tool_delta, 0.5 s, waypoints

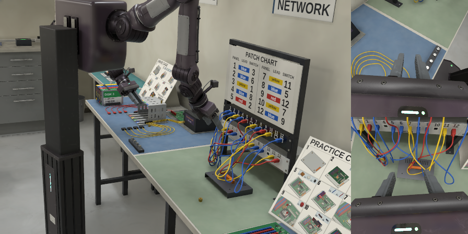R 174 530 1534, 50 79 35, 57 0 -82, 60. L -164 613 2069, 63 64 -44, -58 1 -81, 23. Base. Camera 805, 1 31 95, 100 -4 0

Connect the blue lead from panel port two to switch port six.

R497535474506500493501 L500500500 B500500500
